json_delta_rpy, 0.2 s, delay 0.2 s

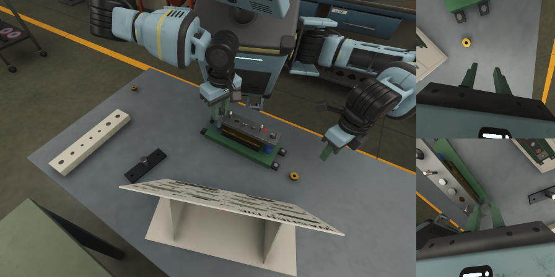R 397 -22 180, 1 -1 -100, 74 -67 1, 23. L 446 319 131, 0 0 -100, -67 74 0, 37. Base. Camera 855 52 650, -59 -15 -79, -22 98 -2

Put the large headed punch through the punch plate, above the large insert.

{"right": {"position": {"x": -14.7, "y": 17.7, "z": -1.7}, "rotation": {"roll": -0.3, "pitch": -0.2, "yaw": -0.5}, "grip": 0.00}}
